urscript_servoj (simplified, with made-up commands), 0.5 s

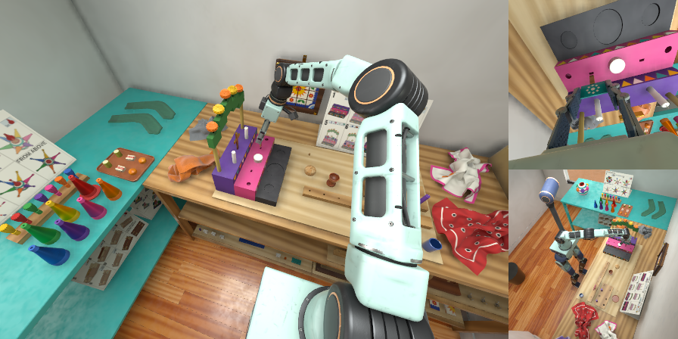R joints -2 58 39 67 -22 56 -55, 610 320 178, 1 28 -96, -100 0 -1, 55. Torso joints 442. Base. Camera -8 157 751, 59 19 -79, 30 -95 0
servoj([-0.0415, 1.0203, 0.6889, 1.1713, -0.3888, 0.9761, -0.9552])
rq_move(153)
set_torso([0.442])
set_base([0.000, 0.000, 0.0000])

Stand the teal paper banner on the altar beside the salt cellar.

servoj([-0.0426, 1.0277, 0.6869, 1.1652, -0.3891, 0.9788, -0.9569])
rq_move(159)
set_base([0.000, 0.000, 0.0001])
